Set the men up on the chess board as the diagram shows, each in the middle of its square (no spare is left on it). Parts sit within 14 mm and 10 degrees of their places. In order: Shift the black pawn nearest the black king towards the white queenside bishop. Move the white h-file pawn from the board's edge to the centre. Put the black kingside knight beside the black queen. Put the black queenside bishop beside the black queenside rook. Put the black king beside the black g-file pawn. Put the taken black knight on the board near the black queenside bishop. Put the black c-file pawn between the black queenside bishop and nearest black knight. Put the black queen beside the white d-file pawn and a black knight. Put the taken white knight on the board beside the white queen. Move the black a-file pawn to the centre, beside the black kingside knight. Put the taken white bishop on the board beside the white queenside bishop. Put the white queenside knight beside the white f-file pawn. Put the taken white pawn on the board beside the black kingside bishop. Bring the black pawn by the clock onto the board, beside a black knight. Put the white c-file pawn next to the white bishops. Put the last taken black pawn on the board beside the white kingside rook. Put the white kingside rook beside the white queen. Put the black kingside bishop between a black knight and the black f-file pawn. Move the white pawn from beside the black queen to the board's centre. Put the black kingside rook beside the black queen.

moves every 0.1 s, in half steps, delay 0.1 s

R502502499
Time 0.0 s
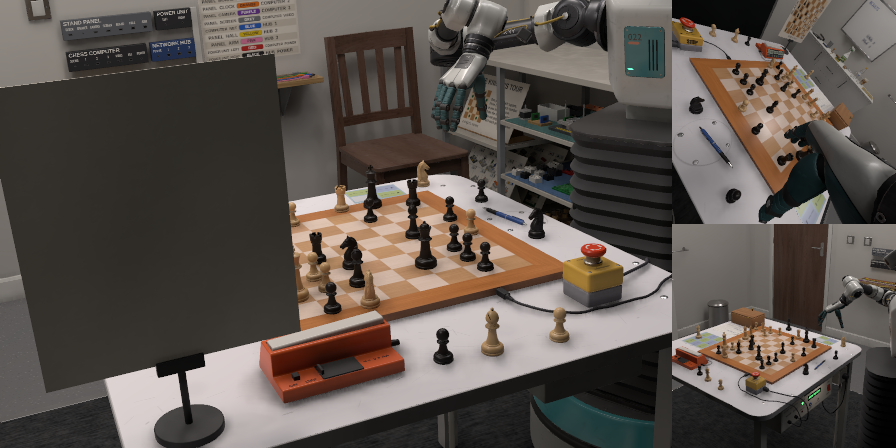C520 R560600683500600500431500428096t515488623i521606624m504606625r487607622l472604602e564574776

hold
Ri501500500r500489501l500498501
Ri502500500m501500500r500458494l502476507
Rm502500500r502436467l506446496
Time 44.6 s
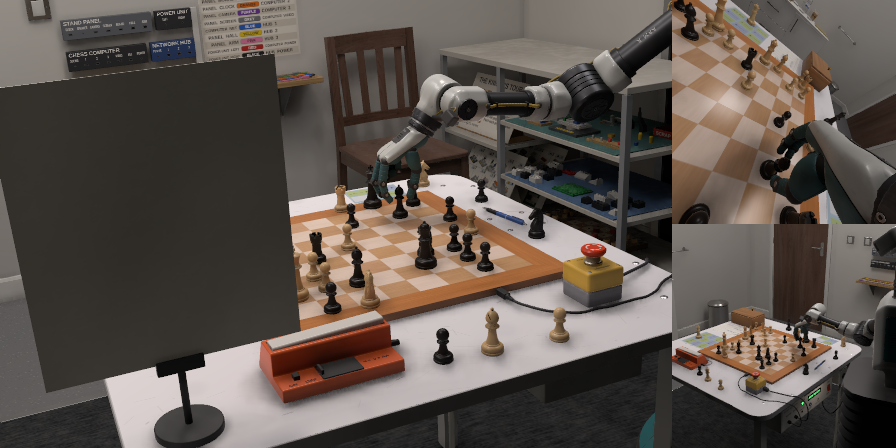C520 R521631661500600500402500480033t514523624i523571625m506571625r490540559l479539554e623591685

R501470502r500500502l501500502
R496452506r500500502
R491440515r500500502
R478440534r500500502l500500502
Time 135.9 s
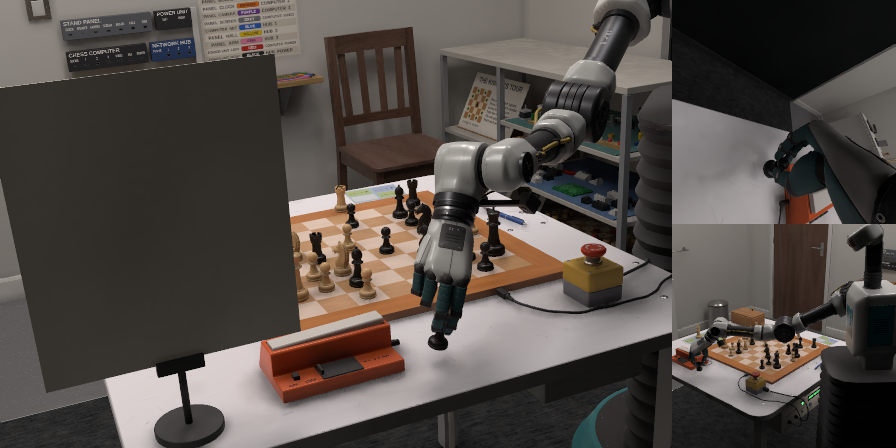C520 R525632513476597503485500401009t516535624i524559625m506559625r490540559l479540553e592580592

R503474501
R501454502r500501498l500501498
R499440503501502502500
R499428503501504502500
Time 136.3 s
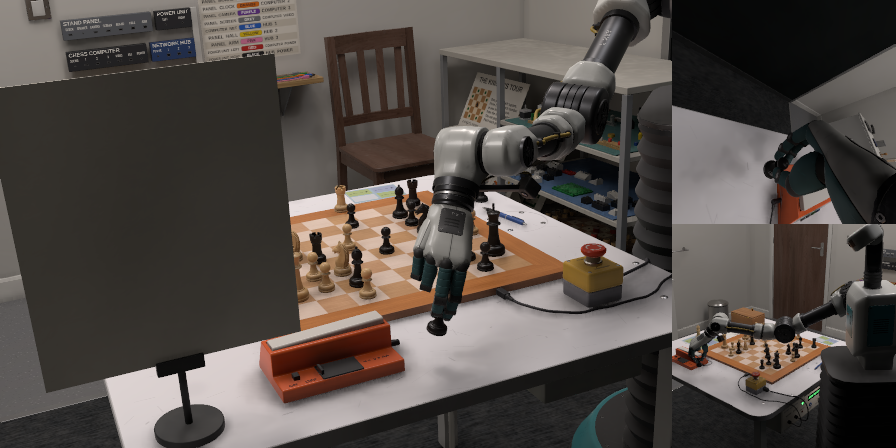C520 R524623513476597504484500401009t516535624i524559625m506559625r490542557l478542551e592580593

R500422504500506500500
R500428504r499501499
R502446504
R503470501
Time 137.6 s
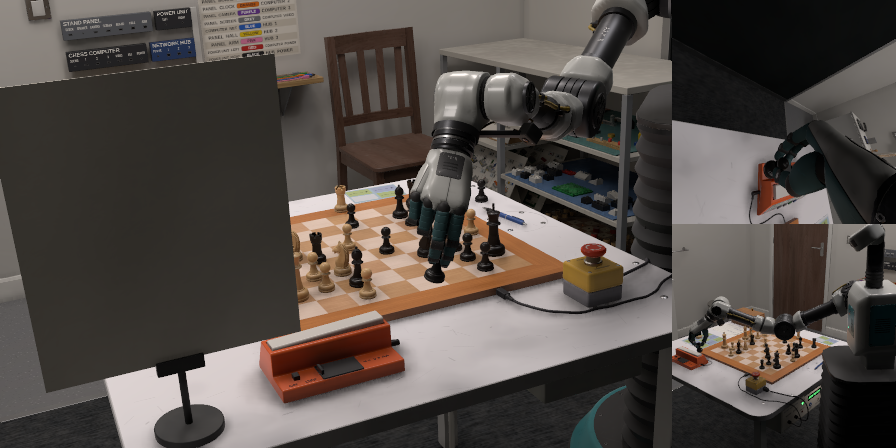C520 R525607515476597504483500402009t516535624i524559625m506559625r489542556l478542551e591577593

B481489508
B477487509
B474486510
B471484512
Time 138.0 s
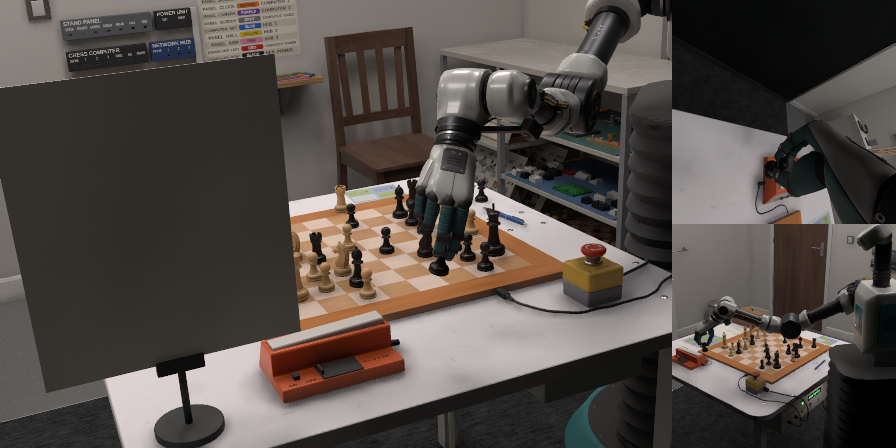C520 R527607522476597504485500401009t516535624i524559625m506559625r489542556l478542551e592577601

B467482513
B464480514
B462478516
B460477517
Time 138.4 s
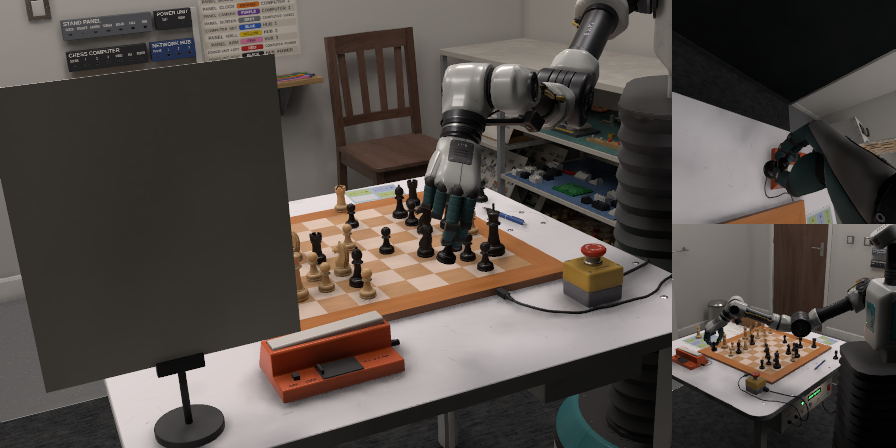C520 R531607533476597503489500401009t516535624i524559625m506559625r489542556l478542551e592577614

B457476517
B455475518
B452473519
B451472519
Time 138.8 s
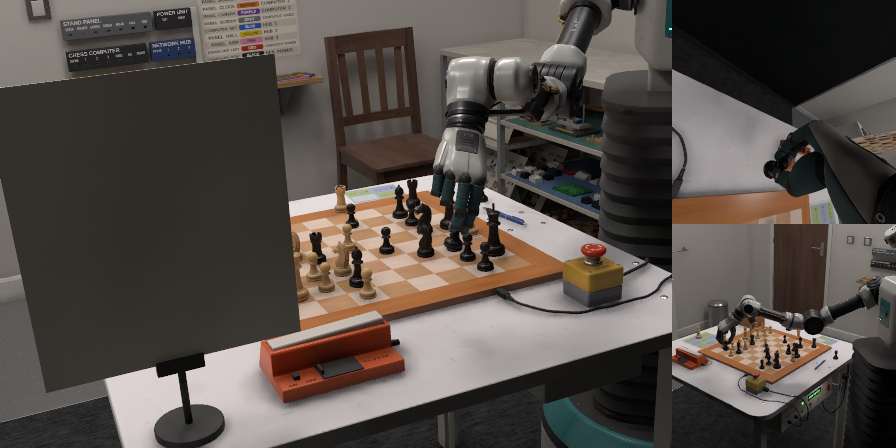C520 R536607546476597501494500400009t516535624i524559625m506559625r489542556l478542551e592577630

B449471520
B449471521
B448470521
B447470521
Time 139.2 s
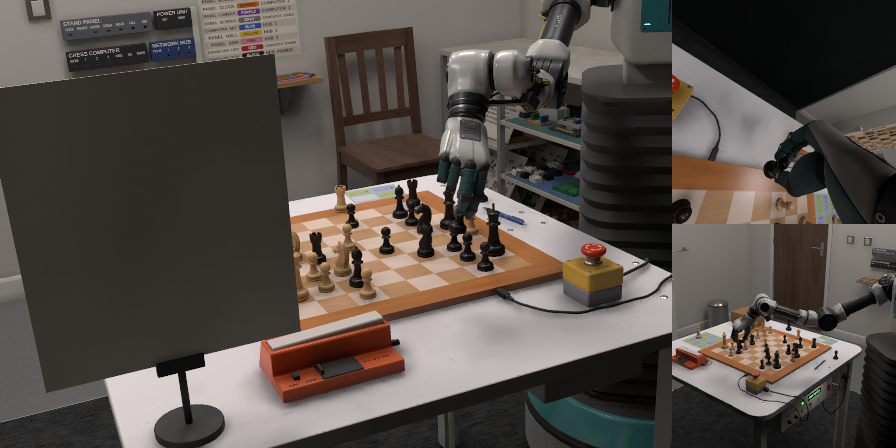C520 R540607563476597500500500400009t516535624i524559625m506559625r489542556l478542551e591577650

B446469522
B447469522
B446469522
B447470521
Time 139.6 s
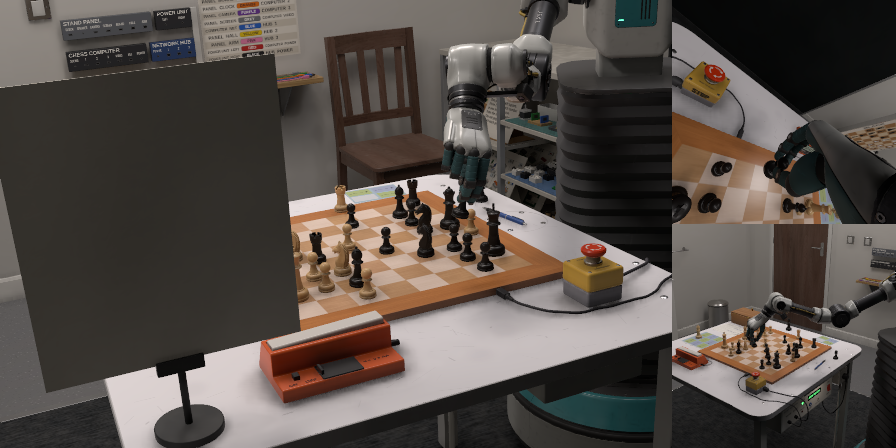C520 R543607583476597498508500400009t516535624i524559625m506559625r489542556l478542551e588577676

B446470522
B448471521
B449471520
B450471520
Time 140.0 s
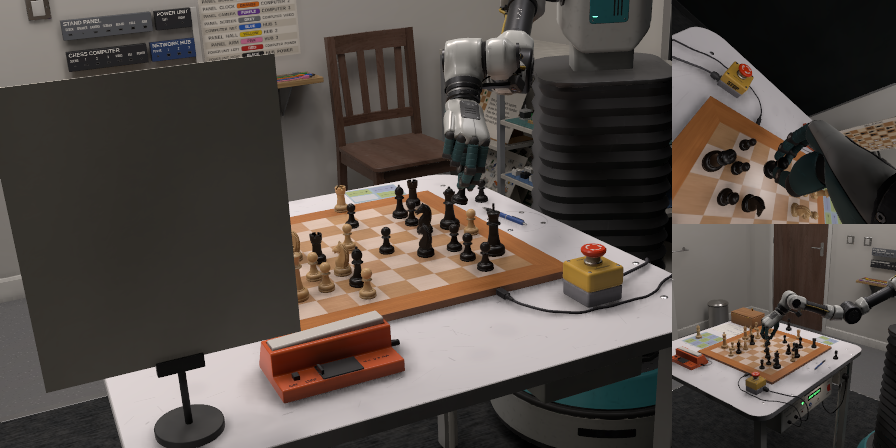C520 R546607599476597497514500401009t516535624i524559625m506559625r489542556l478542551e585577692

B451472520
B453473519
B455475518
B457476517
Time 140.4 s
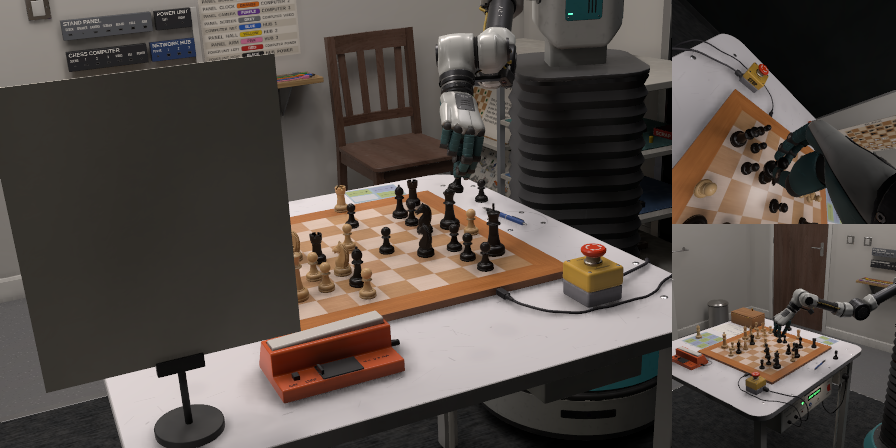C520 R546607617476597495520500402009t516535624i524559625m506559625r489542556l478542551e579577715

B459477516
B462478515
B464480515
B468482513
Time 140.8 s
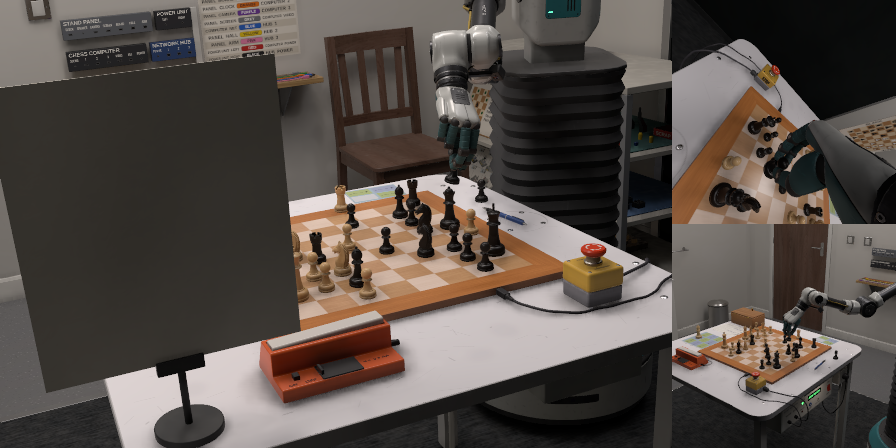C520 R546607629477597494524500403009t516535624i524559625m506559625r489542556l478542551e575577726

B471483512
B473485511
B476487509
B480489508
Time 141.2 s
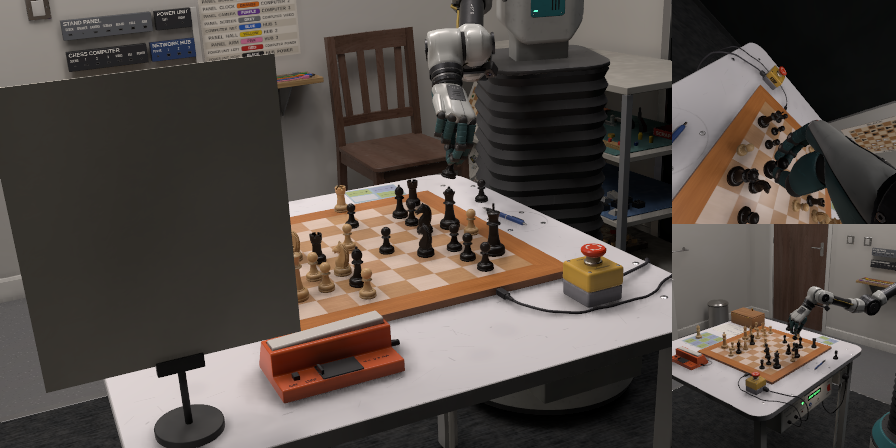C520 R546607639477597493528500404009t516535624i524559625m506559625r489542556l478542551e571577737

B484491507
B487493505
B491495503
B494497502
